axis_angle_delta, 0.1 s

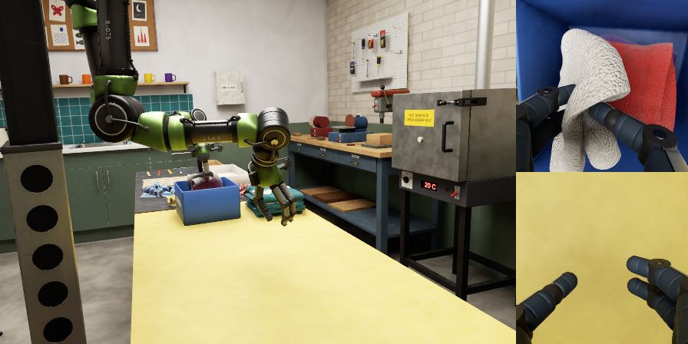R 390 -321 951, 24 -5 -97, 20 -98 10, 46, tips 0 -32 146, 12 31 147, -12 31 147. L 461 304 948, 17 17 -97, -19 -96 -20, 7, tips 0 -4 141, 12 -28 146, -12 -28 146. Base. Camera -110 -1109 1227, 49 86 -17, 86 -50 -4

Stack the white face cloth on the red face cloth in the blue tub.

right position: 0.0 0.0 0.0; gripper: 4.7; thumb: 0.0 -0.1 0.0; index: 0.0 0.0 0.0; middle: 0.0 0.1 0.0
left position: -0.2 -1.0 -0.4; rotation: 0.12 -0.24 -0.96 0.1; gripper: 0.0; thumb: 0.0 -1.6 -1.1; index: 0.0 2.1 -0.7; middle: 0.0 1.7 -0.4
base: 0.0 0.0 0.0
